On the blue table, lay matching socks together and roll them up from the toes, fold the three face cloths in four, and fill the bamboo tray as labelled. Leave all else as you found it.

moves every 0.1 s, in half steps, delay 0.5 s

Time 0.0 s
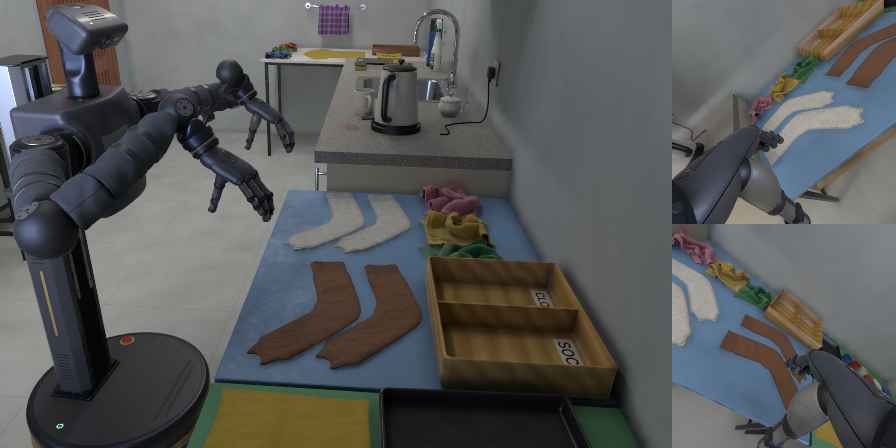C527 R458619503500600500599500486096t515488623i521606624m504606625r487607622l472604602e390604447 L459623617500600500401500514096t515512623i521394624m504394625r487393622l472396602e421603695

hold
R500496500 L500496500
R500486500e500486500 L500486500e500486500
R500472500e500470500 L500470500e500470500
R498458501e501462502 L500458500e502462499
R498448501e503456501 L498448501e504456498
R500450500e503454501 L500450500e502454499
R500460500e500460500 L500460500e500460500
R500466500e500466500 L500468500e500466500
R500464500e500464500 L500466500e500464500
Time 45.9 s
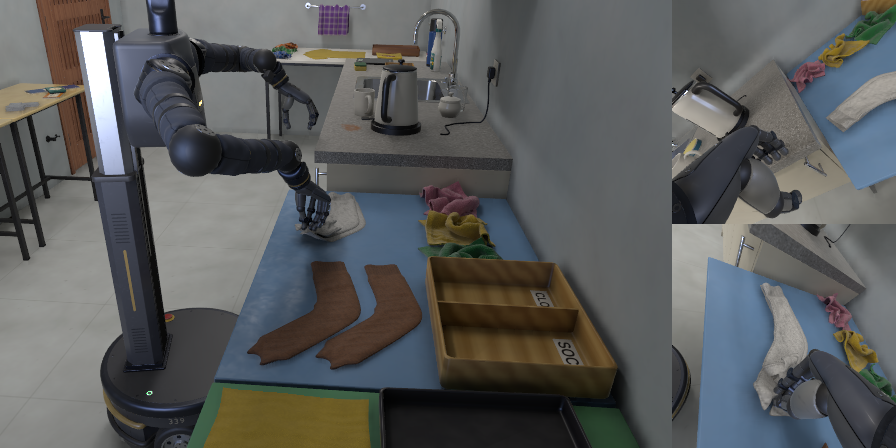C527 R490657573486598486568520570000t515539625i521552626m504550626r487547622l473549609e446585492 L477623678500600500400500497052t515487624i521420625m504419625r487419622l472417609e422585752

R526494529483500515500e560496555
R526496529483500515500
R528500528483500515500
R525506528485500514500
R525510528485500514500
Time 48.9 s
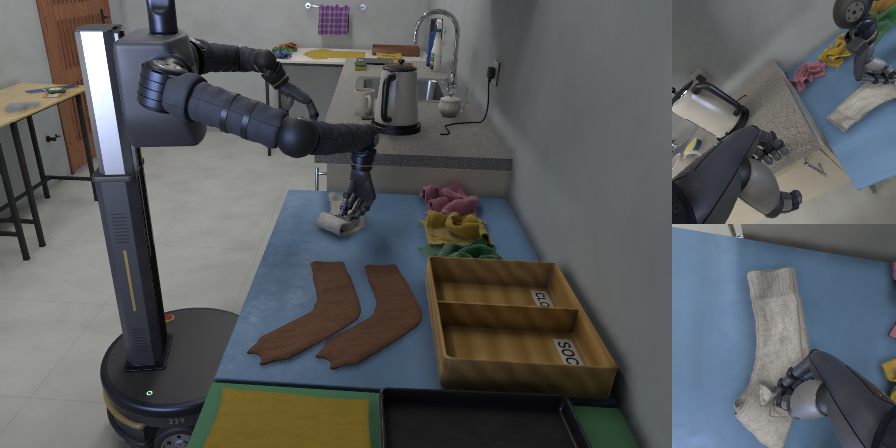C527 R513665597455572447546570555000t515540625i522552626m504550627r487547622l473549609e484593544 L477623678500600500400500497052t515487624i521420625m504419625r487419622l472417609e422584752

R500496500t502516494i499493497m500496497r500503500l499503500
R500494500t501503497i499502499m500505498r500508500l498509501
Rt500493499i499510500m500511499r500511500l499514500
R500498500t500490499i499510499m500512499r500514501
Rt500489500i500510499m500509500r500509500
Rt500494500i500504500m500504500r500506500l501505500
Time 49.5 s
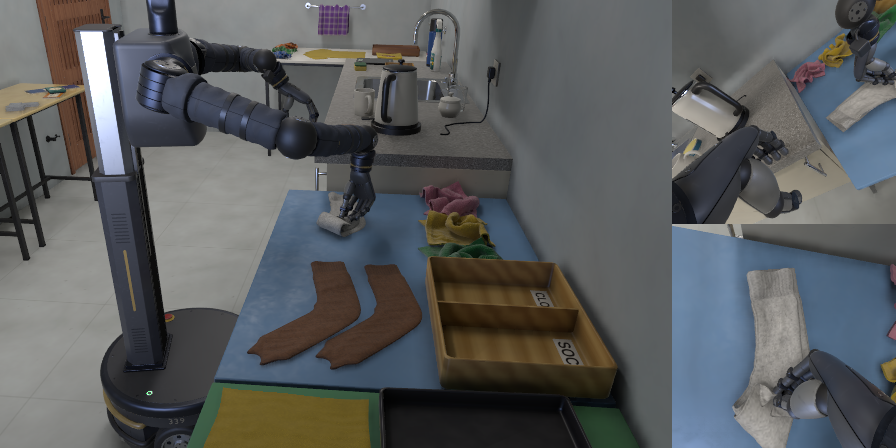C527 R513665597455572447546570555000t515540625i522553626m504551626r487549622l472550609e484593543 L477623678500600500400500497052t515487624i521420625m504419625r487419622l472417609e422584752

Rt500498500r500502499l501503500
hold
Ri500499500
hold
hold
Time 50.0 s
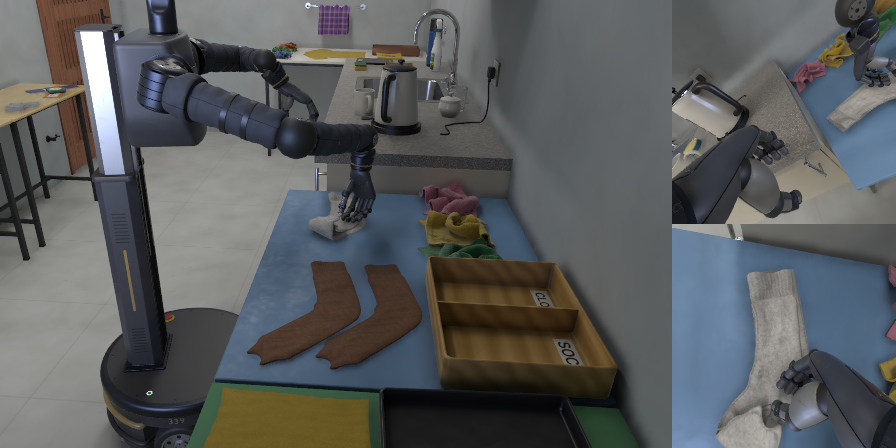C527 R513664597455572447546570555019t515530624i521564625m504564625r487563622l472565609e484593543 L477623678500600500400500497052t515487624i521420625m504419625r487419622l472417609e422584752

hold
hold
hold
hold
hold
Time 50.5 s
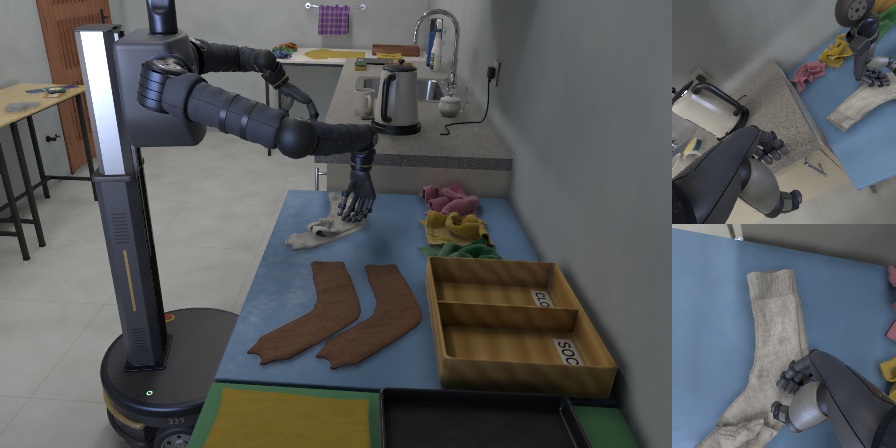C527 R513664597455572447546570555019t515530624i521563625m504564625r487564621l473566609e484593543 L477623678500600500400500497052t515487624i521420625m504419625r487419622l472417609e422584752

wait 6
R493500495504504495500t500501500i500498500m500498500r500498500l500498500
R485500488507506492500t500502500m500499500r500494500l500495500
R477502481511510490500t501508498i500496498m500498499l500495500
R472502476513514486500t500501500i500499500m500499500r500497500e475494434
R469502475517512485500t500506498i500496499m500498499r500498500l500497500
R468500473517508485500t501510497i500494499m500497499
R468500473514506484500t501513496i500492498m500496499r500498500
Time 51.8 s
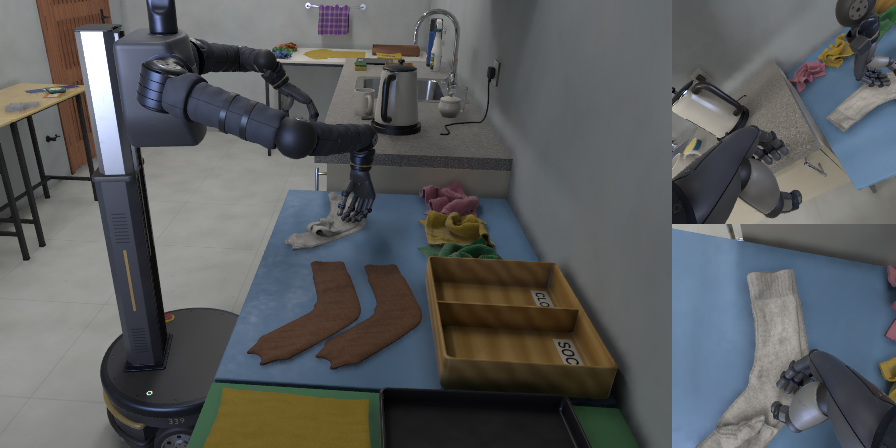C527 R511664596456575450549567556017t515531624i521562625m504562625r487562621l473564609e482593539 L477623678500600500400500497052t515487624i521420625m504419625r487419622l472417609e422584752

R468500473514504484500l500499500
R470500473517504485500t500503499i500498499r500498500l500498500
R469500471517504485500t499488504i500507502m500503502r500505500l500505500
R470500473514504484500
R480500483
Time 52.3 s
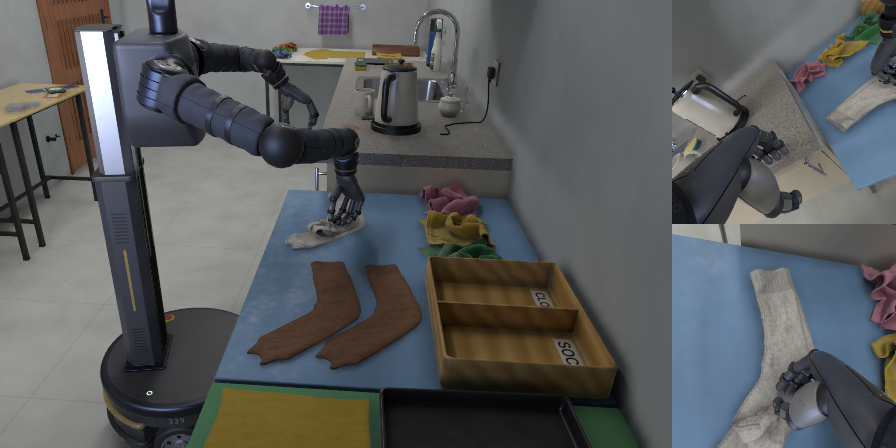C527 R503665590464586465563550559000t516542621i521555624m504559624r487557621l472559609e474592521 L477623678500600500400500497052t515487624i521420625m504419625r487419622l472417609e422584752

hold
R501500502500500500500
hold
hold
hold
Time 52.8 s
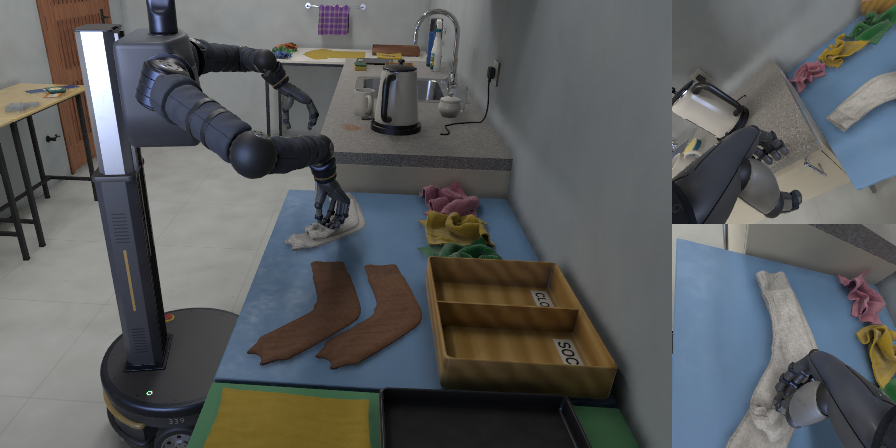C527 R496665584475594478571533562012t515533624i521561626m504561626r487561621l472563609e462592507 L477623677500600500400500497052t515487624i521420625m504419625r487419622l472417609e422584752

hold
hold
hold
hold
hold
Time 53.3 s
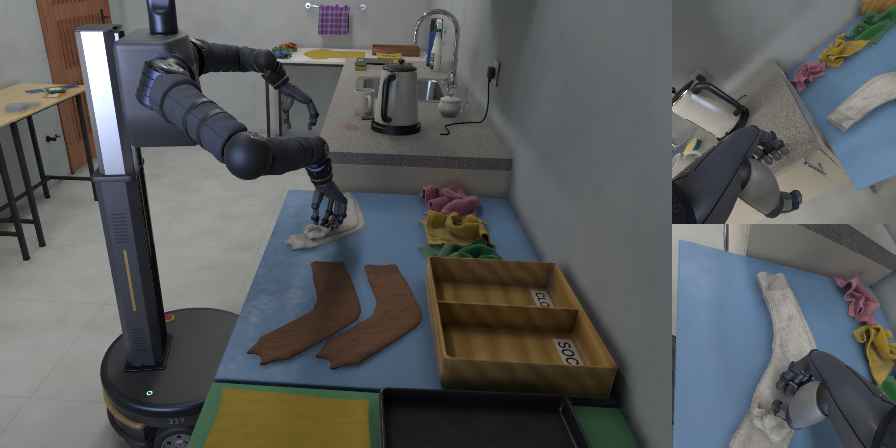C527 R496665584475594478571533562014t515532624i521561626m504561626r487562621l472564609e462592507 L477623678500600500400500497052t515487624i521420625m504419625r487419622l472417609e422584752

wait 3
R493500495503500496500
R485498488505502493500
R476498479510504488500
R470498473512504487500
R467498470512502487500
R468498472513502486500
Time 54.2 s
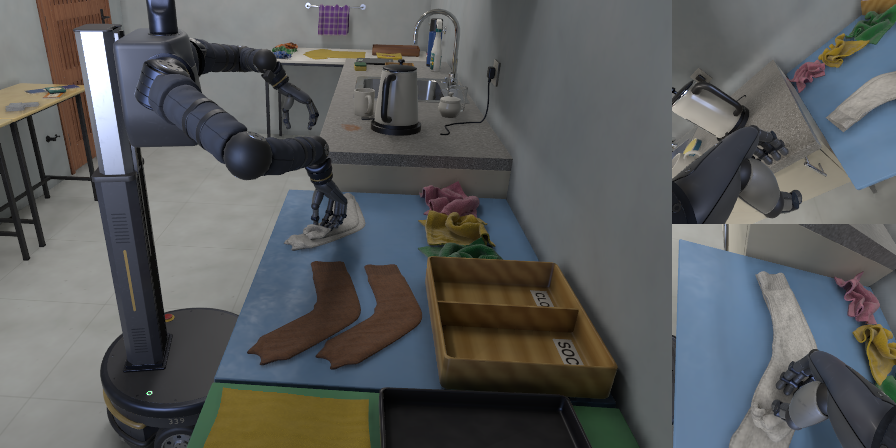C527 R496665584476595478571532562014t515532624i521561626m504561626r487562621l472564609e461592506 L477623678500600500400500497052t515487624i521420625m504419625r487419622l472417609e422584752

R468498472512502487500
R468498472510500488500
R468498473510500488500
R468494473510500488500
R471484474512500487500
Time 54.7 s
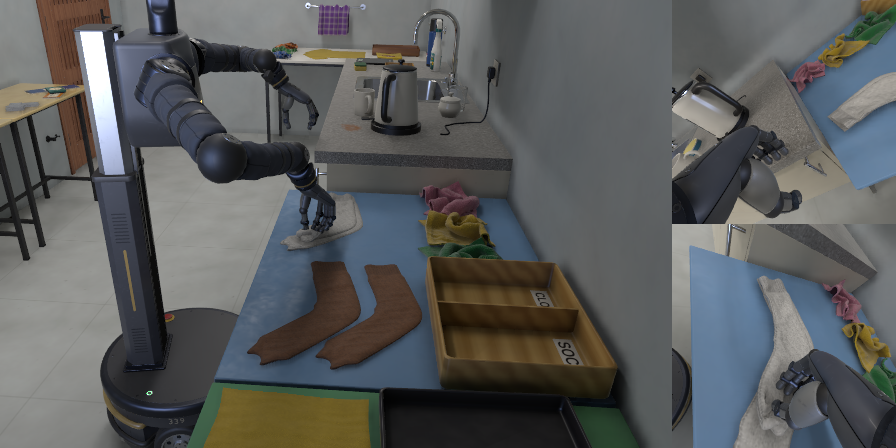C527 R489665577487599489576517563014t515532624i521561626m504561626r487562621l472564609e448590495 L477623678500600500400500497052t515487624i521420625m504419625r487419622l472417609e422584752

R477476476512500487500t500496500i500503500m500504500r500504500l500504500
R483468484508500489500t500488500i500512500m500512500r500511500l500510500
R488466490505500493500t500486500i500514500m500515500r500514500l500512500
R495472494504500495500l500511500
R496478497
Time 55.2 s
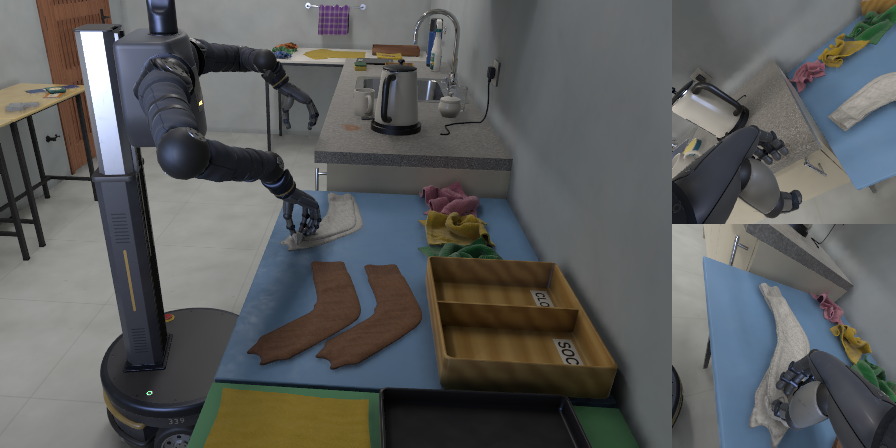C527 R481663570499600499577502564014t515532624i521561626m504561626r487562621l472564609e433583487 L477623678500600500400500497052t515487624i521420625m504419625r487419622l472417609e422584752

R499488498
hold
R500500500
hold
hold
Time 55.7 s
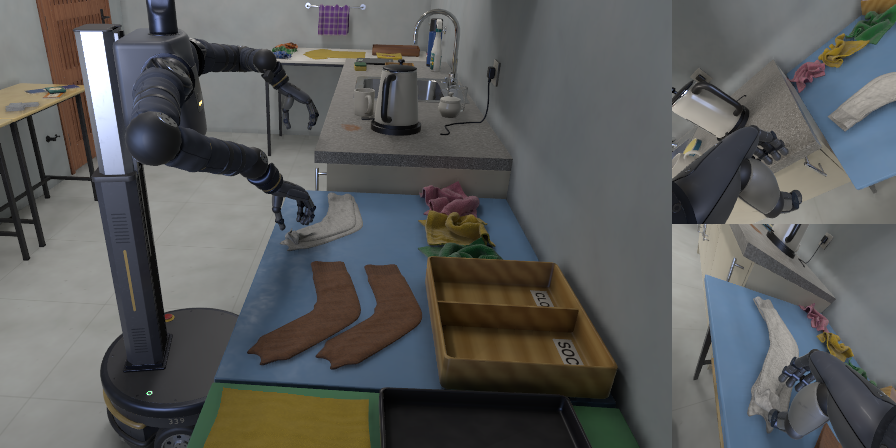C527 R478655567505600504577493564043t515518624i521576626m504576626r487576622l472578610e424576484 L477623678500600500400500497052t515487624i521420625m504419625r487419622l472417609e422584752

B500500492
B500500477
B500500458
L500500496 B500500445
R498500496 B500500438
L501500497 B500500439
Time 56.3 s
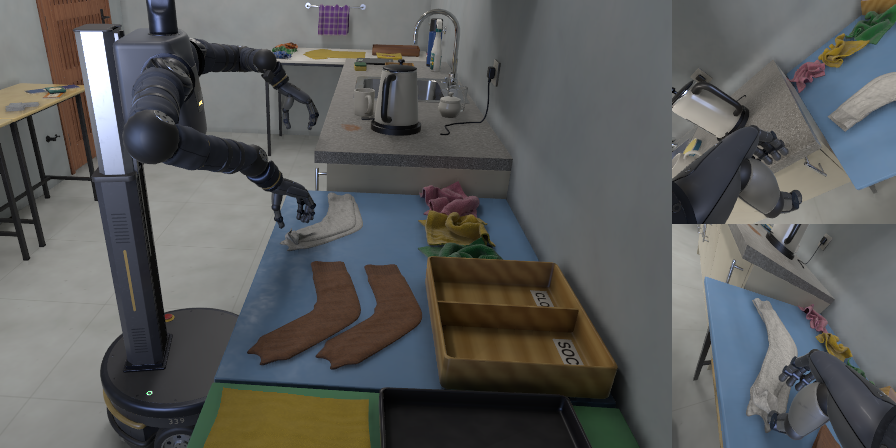C527 R478655567505600504577493563044t515517624i521576626m504577626r487576621l472578610e423576483 L478623677500600500400500498052t515487624i521420625m504419625r487419622l472417609e422584751

B500500448
B500500462
R501500502 L500500504 B500500480
hold
R502500504
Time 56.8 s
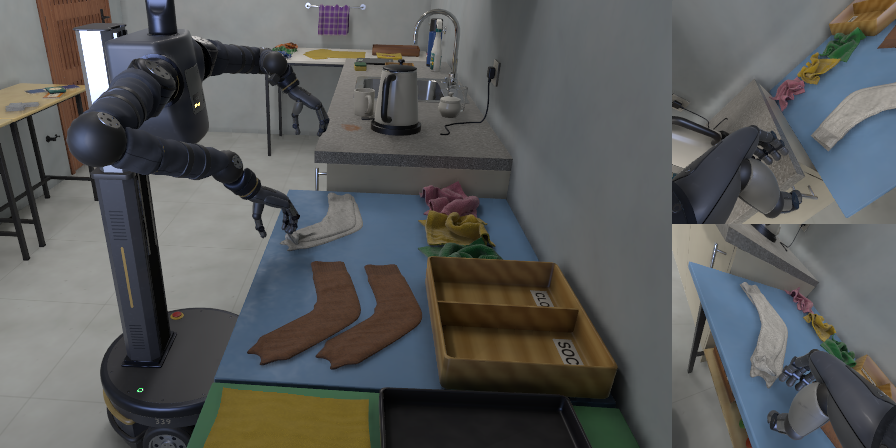C527 R466655548506600503588493546044t515517624i521576626m504577626r487576621l472578610e395576478 L488623656500600500402500518052t515487624i521420625m504419625r487419622l472417609e449585741

L499500503
hold
hold
Rt500501500i500499500m500499500l500499500 L501500497t500498500i500501500m500501500r500501500l500502500
R504496494500498500500 L501502484500496500500t500495500i500505500m500505500r500505500l500505500
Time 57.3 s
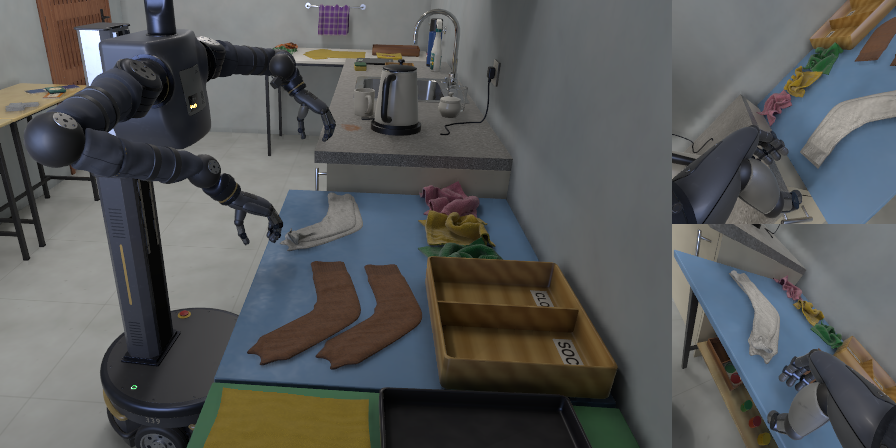C527 R460655543506600503591493540044t515517624i521576626m504577626r487576621l472578610e385576477 L490623649500600500403500525052t515487624i521420625m504419625r487419622l472417609e457585735

R508492485502496499500 L502506468500490500500i500502500m500501500
R513488473501494497500 L502510447500484500500t501482497i500508499m500504499
R518486466501492497500 L502514429500482500500t500495500i500503500m500502500
R519484463503492496500 L501516423500480500500t501484497i500509499m500506499
R518484466503492496500 L500518426500478500500t500508502i500498501m500501501e562524397
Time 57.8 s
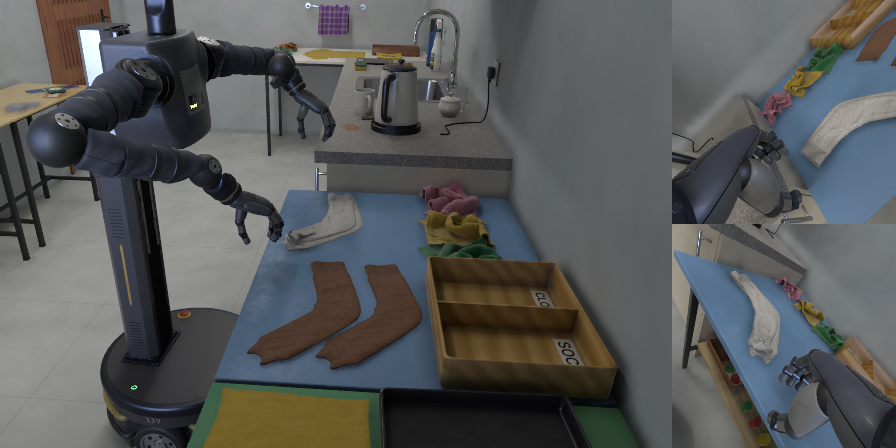C527 R461654543506600503591493541043t515518624i521575626m504576626r487576621l472578610e385576477 L490624648500600500403500524049t515485624i521421625m504421625r487421622l472419609e459585734

R517486467501492497500 L497520428500480500500t500508501e555504400
R518486469503490496500 L497520428500480500500e550484400
R518488469503490496500 L496520430500480500500m500499500e543474404
R518490469501492497500 L494520431500480500500e535472406
R518490469501492497500 L491522430499480498500e529472407
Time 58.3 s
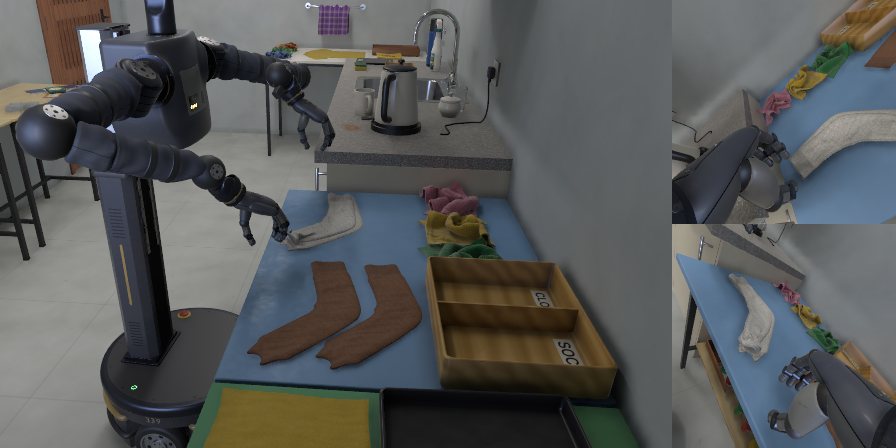C527 R466650533509600505588490547042t515518624i521575626m504576626r487576621l472578610e381572477 L491628628500600500400500504032t516474624i521428625m504426625r487424622l472422609e476593711

R518490469503492496500 L490524431499480498500e521470400
R518492469503492496500 L489524429498480496500e513472399
R518494469501492497500 L485526427497480495500e506476398
R518494469501492497500 L484528425495480496500e497484398
R518494469503494496500 L483528423495482496500
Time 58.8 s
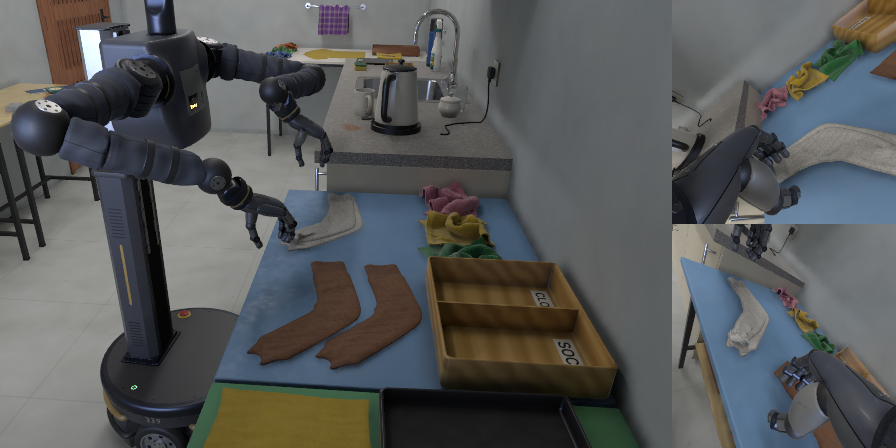C527 R471647525511599508583487554042t515518624i521575626m504576626r487576621l472578610e380571478 L489634609500600500401500485042t515482624i521425626m504424625r487424622l472422609e487587685

R519494470503494496500 L482530426496482493500
R518494473503492496500 L480534430496482493500e470560423
R518496473503492496500 L481536436495482494500
R519498475501494497500 L482538442495482494500
R516498478501494497500 L484542452496480493500
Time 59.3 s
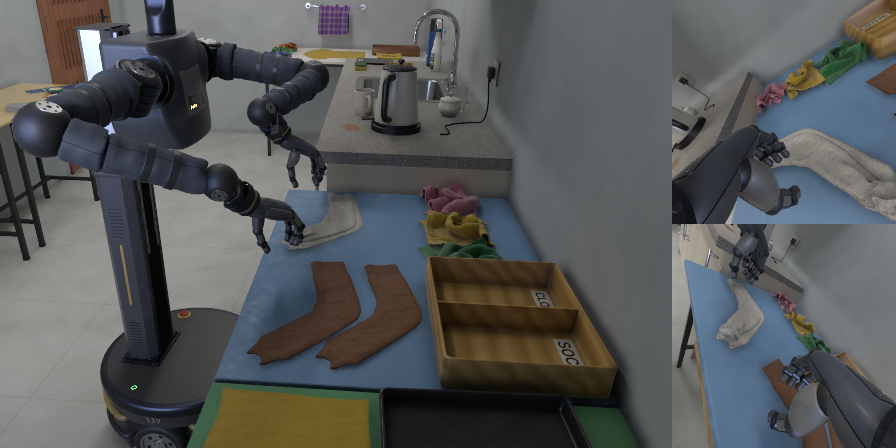C527 R476646516513599510579483559042t515518624i521575626m504576626r487576621l472578610e381572477 L485642588505600498406504467042t515482624i521425626m504424625r487424622l472422609e488583657

R514498484501492497500 L486546460497482495500e462544452
R515498486 L489554470499488494500e460556466
R514500488 L489562479502492495500e458562479
R510500493 L491556487500494496500e461556486
R507500496 L494544492e470544495
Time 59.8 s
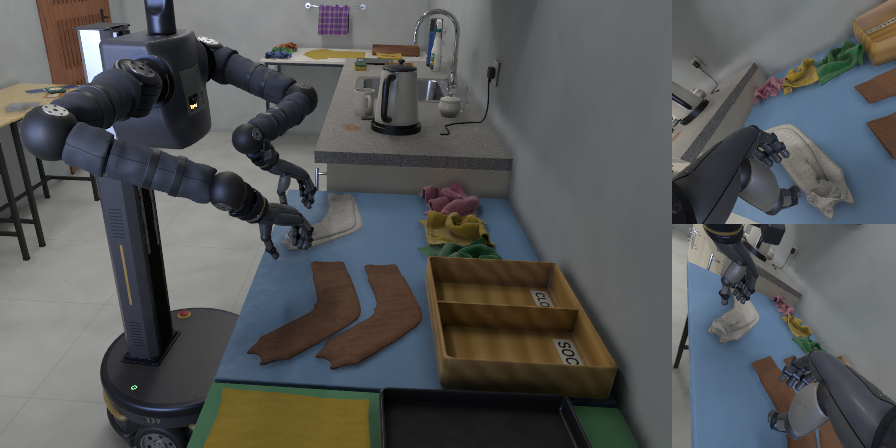C527 R481645510515598513575480563042t515518624i521575626m504576626r487576621l472578610e384574477 L481651573511599496413508452042t515482624i521425626m504424625r487424622l472422609e479596637

L497524499501500497500e484524499
hold
L500500500500500500500
hold
hold
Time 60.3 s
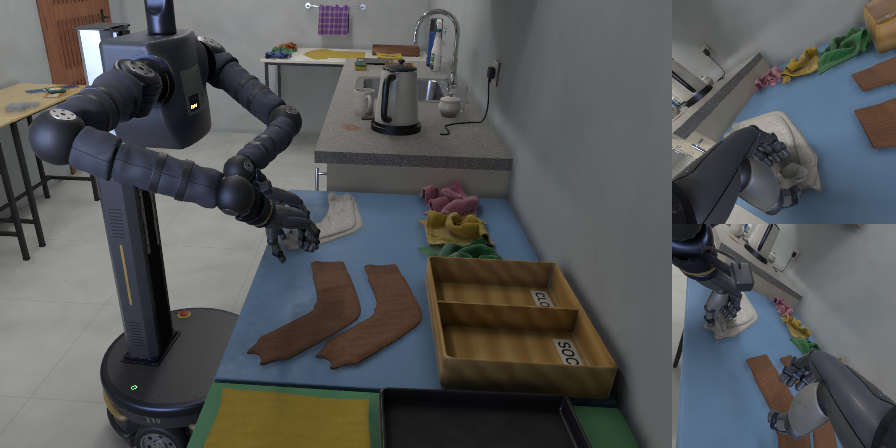C527 R484645507515598514573479565042t515518624i521575626m504576626r487576621l472578610e387575477 L479666567515599498417512445042t515482624i521425626m504424625r487424622l472422609e469611631

L500504500
L500508500
hold
hold
hold
L501500502
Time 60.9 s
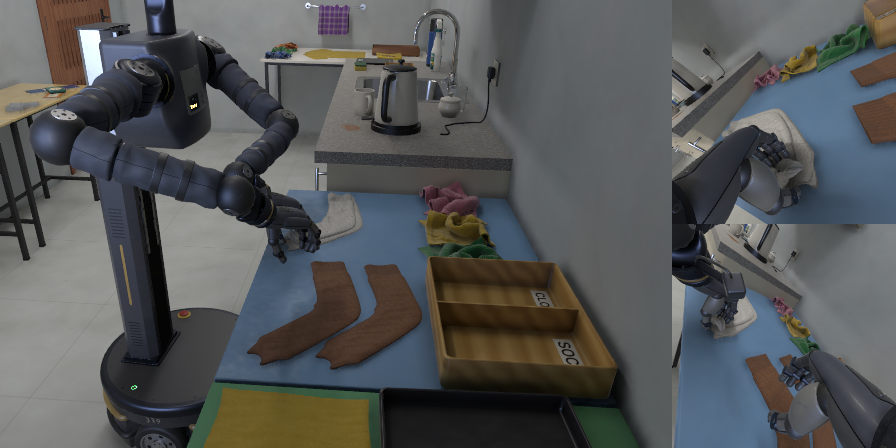C527 R484645507516598513573479565042t515518624i521575626m504576626r487576621l472578610e387575477 L479667567516599498417512445042t515482624i521425626m504424625r487424622l472422609e468612631

hold
L500502500
L500502500
hold
hold
L500502500
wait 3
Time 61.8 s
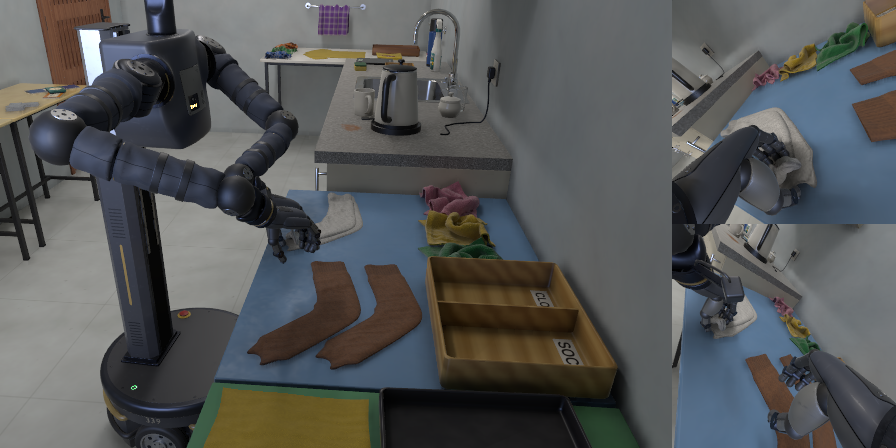C527 R484645507516598513573479565042t515518624i521575626m504576626r487576621l472578610e387575477 L479668567516599498417512445042t515482624i521425626m504425625r487424622l472422609e468612631

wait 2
Lt500501500
L501502502
hold
L500504500
Lt499499500i500503500m500502500r500502500l500503500
Lt500490500i500511500m500510500r500511500l500511500
Lt500489500i500511500m500512500r500512500l500512500
L501502502t500489500i500507500m500506500r500506500l500505500
Lt500496500i500504500m500504500r500504499l501503500
Lt500501500m500501500r500504500l500504500
L500502500t500495498i500506498m500504499r500508500l500508500
L500504500t501487496i499509497m500505498l500507500
Lt501486496i499509497m500505498
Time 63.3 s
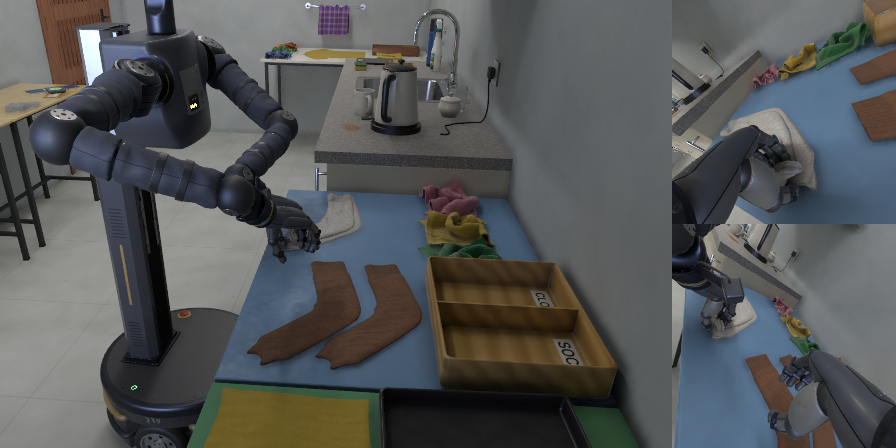C527 R484645507516598513573479565042t515518624i521575626m504576626r487576621l472578610e387575477 L479668567516599498417512445022t515472624i521435626m504434625r487435622l472433609e468612631

hold
Li500504499m500502500r500501500l500501500
Lt501494498i500504499m500502500r500501500
Li500505499m500503500r500502500l500501500
Lt501493498l500502500
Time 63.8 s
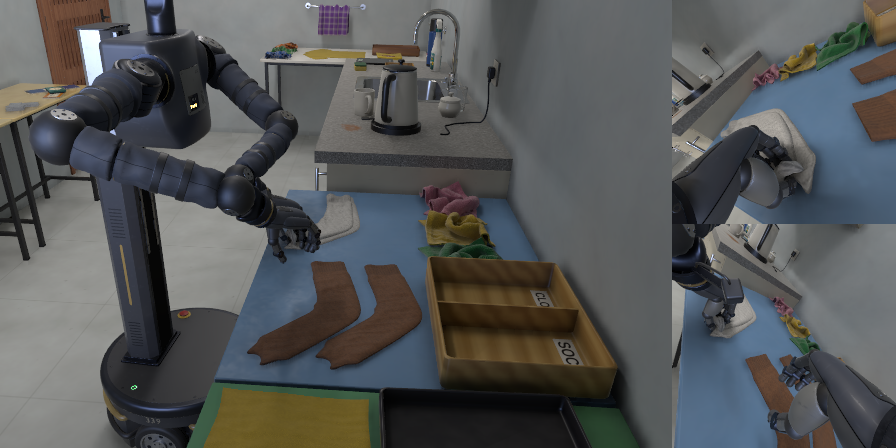C527 R484645507516598513573479565042t515518624i521575626m504576626r487576621l472578610e387575477 L479669567516599498417512445006t516462621i521443624m504439624r487442622l472440609e467612631

Lt501493498i500506499m501503500r500502500
Lt501492498m501503500r500502500l500502500
Li500507498m500504499r500502500l500502500
L500504500t501491497m500504499r500503500l500502500
Li499508497
Lt501491497l500501500
L500498500
L500496500498498505500t501490497l500501500
L503492501495498512500m500503500e502508513
L504484503493496517500i500509497r500501500
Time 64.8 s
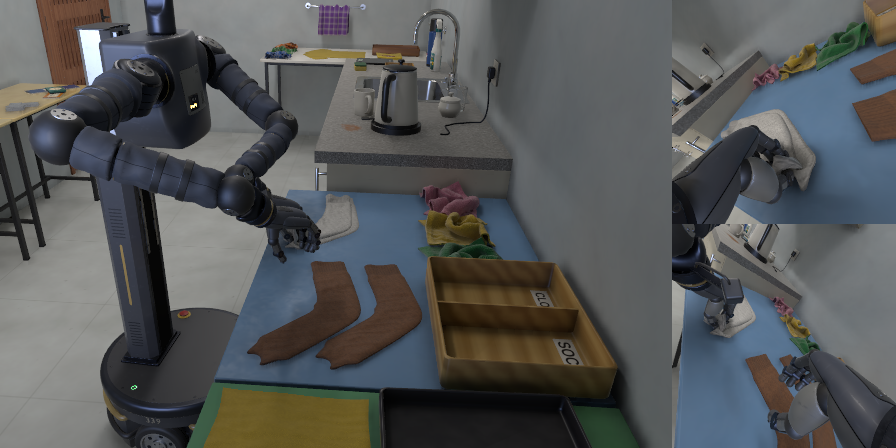C527 R484645507516598513573479565042t515518624i521575626m504576626r487576621l472578610e387575477 L479669567516599498417513445001t516460622i521444625m504444624r487447622l472445609e467612631

L505478506492496520500t501490496m500503499r500502500l500501500
L507478505493496522500t501489496m500503499
L507480505493496522500i499510497m500503499l500502500
L508482507490498521500e523486524
L512482510489498519500m500503499e530476527
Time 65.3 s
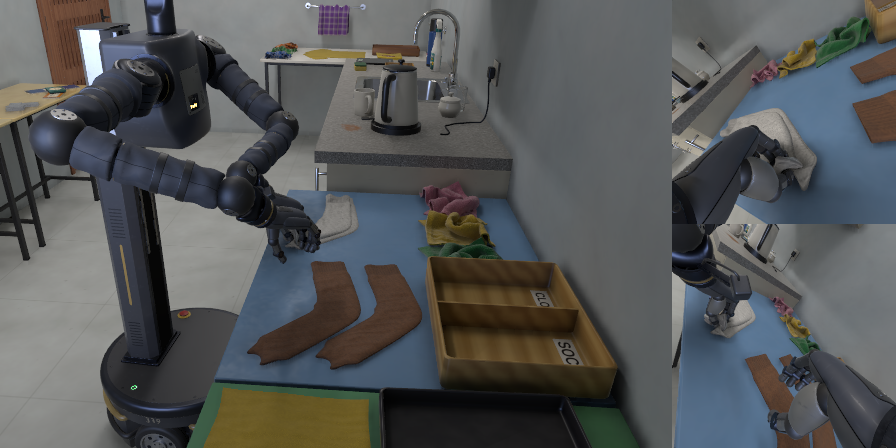C527 R484645507516598513573479565042t515518624i521575626m504576626r487576621l472578610e387575477 L479666568507600495418502443000t516459622i521444625m504445625r487448622l472446609e468613634

L514484511489498519500t501488496m500503499r500501500e531472529
L517486511490498521500i499510497e529470530
L518486513489500522500m500503499l501501500e526474534
L517488511489500519500t501486495m500504499r500501500e524476533
L514492511492498515500i499510496r500502500e517480525
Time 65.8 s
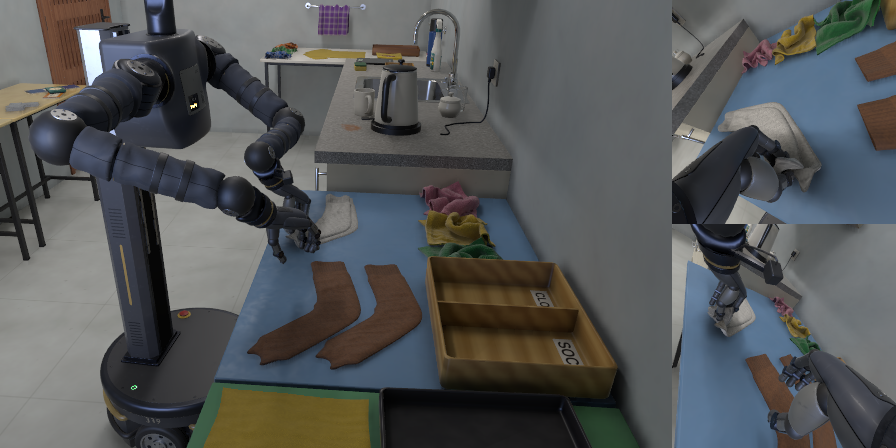C527 R484645507516598513573479565042t515518624i521575626m504576626r487576621l472578610e387575477 L481661569488598486421482442000t516460623i521446625m504446624r487449622l472448609e474610640

L511496508495498512500l500501500e511488517
Li499511496m501504498l500501500e506492508
L501500502t502485494
hold
hold
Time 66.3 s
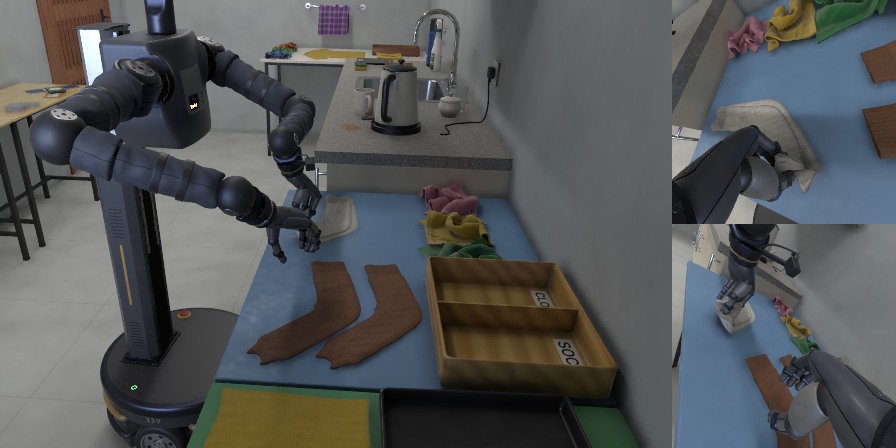C527 R484645507516598513573479565042t515518624i521575626m504576626r487576621l472578610e387575477 L485658572472593477426464443000t515461623i521446626m503447625r487451622l473449609e480603648

R500500509 L507498505496500505500
R497500517 L515498512494500510500
R497500529502500499500 L523498519489498514500
R496502536 L527498522485498519500
R495504539 L527498522483498520500
R493504539 L527500522483498520500
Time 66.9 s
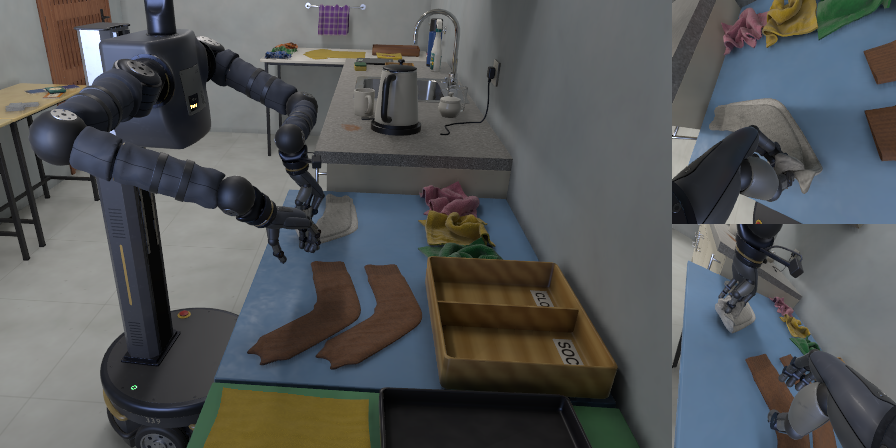C527 R484645507516598513573479565042t515518624i521575626m504576626r487576621l472578610e387575477 L485657572469592476427461444000t515461624i520446626m504447625r487452622l473450609e481603650

R493504539 L523502519485498519500
R496504540 L520502517486498516500
R496504540502500499500 L519504515490498512500
R494506541 L519506515494498510500
R495508543502500499500 L515510512493498508500
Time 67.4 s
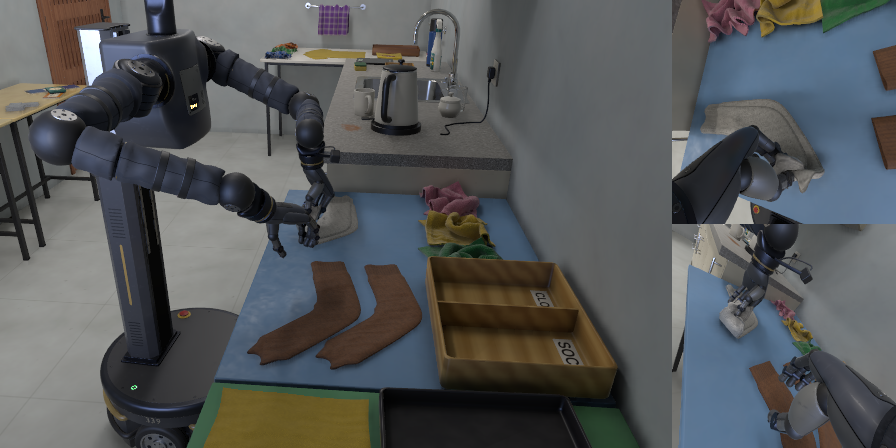C527 R483645516516598514573479565042t515518624i521575626m504576626r487576621l472578610e387575477 L492657577455582464436442449000t515461624i520447626m504447625r487452622l473450609e482605661

R495508543 L515512512493498508500
R495508543502500499500 L515512512493500508500
R495508543501500497500 L512512510493500508500
R496508545501500497500 L511512508495498507500
R498508544 L509510509495498507500
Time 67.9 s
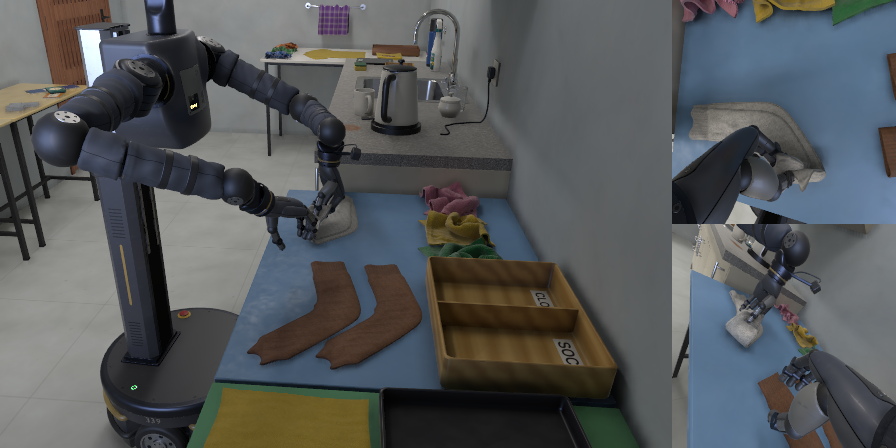C527 R481647526516598515573478565042t515518624i521575626m504576626r487576621l472578610e389577477 L496657581447573456444431453000t515461624i520447626m504447624r487452622l473450609e482608667

R497506542502500499500 L508508507496500505500
R497506542 L507508505496500502500
R497506542 L505508504498498501500
R498506544502500499500 L505506504499498503500
R498506544 L504506503
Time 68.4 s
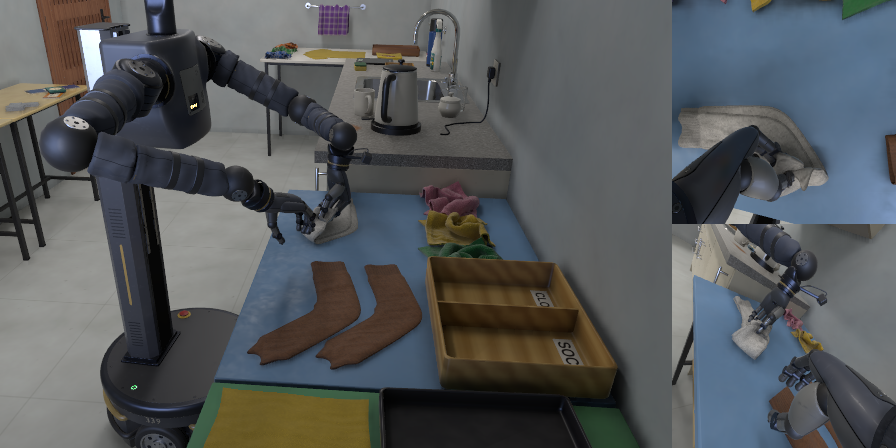C527 R480649538518597516573476564042t515518624i521575626m504576626r487576621l472578610e392579477 L500660583442566451450425457000t515461624i520447626m504447624r487452622l473450609e481610670

R497506542 L504506503499500503500
R499506541 L504506503496500502500
R498506544 L504506503496498502500
R498506544e523522506 L502506504
R499506541501500497500 L501504502499500503500
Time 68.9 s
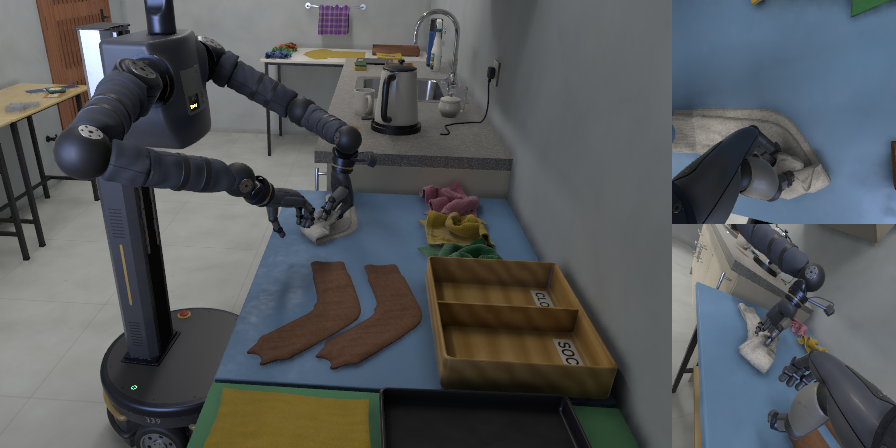C527 R480651550518597517573475564042t515518624i521575626m504576626r487576621l472578610e397584478 L501662585441563449452422459000t515461624i520447626m504447624r487452622l473450609e480611671

R499504534 L501504502
R498504523
R499500512
hold
hold
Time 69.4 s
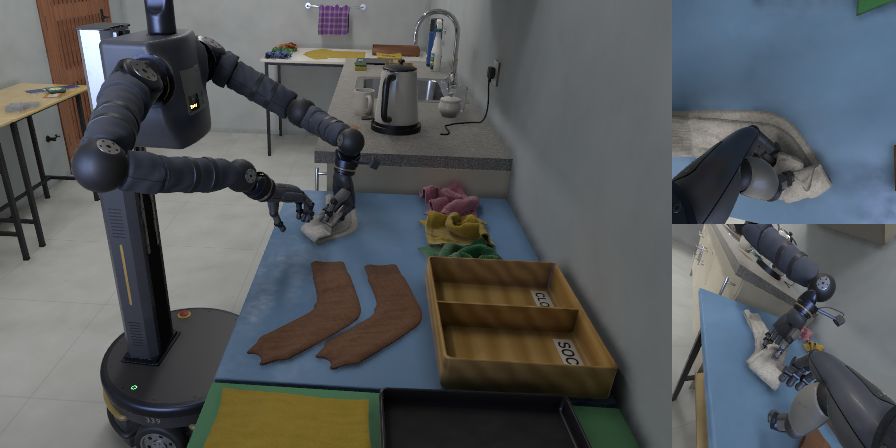C527 R479653563519597518572474564042t515518624i521575626m504576626r487576621l472578610e403590480 L502664585440561448454420460000t515461624i520447626m504447624r487452622l473450609e480612671

hold
R506502508500502500500t500505500i500494500m500494500r500495500l500497500
R514502515
R521504523498504501500r500495500l500496500
R525506528498506501500i500498499r500497500l500496500
